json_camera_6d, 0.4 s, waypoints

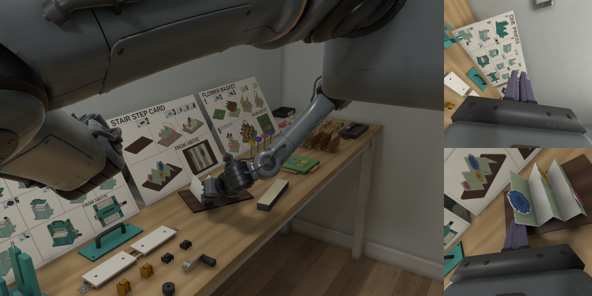R -51 155 1184, -47 38 80, 88 11 46, 0. L -304 3 702, -58 4 82, 7 -99 10, 6. Base. Camera 1396, -3 -94 -35
{"right": {"position": [-0.051, 0.155, 1.184], "rotation": [-0.087, -0.919, 0.384, 0.879, 0.111, 0.463], "gripper": 0.000}, "left": {"position": [-0.304, 0.003, 0.702], "rotation": [-0.813, -0.112, -0.571, 0.070, -0.993, 0.095], "gripper": 0.006}, "base": [0.000, 0.000, 0.000]}

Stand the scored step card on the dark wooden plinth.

{"right": {"position": [-0.047, 0.158, 1.187], "rotation": [0.005, -0.899, 0.437, 0.831, 0.247, 0.498], "gripper": 0.000}, "left": {"position": [-0.304, 0.003, 0.702], "rotation": [-0.813, -0.112, -0.571, 0.070, -0.993, 0.095], "gripper": 0.008}, "base": [0.000, 0.000, 0.000]}
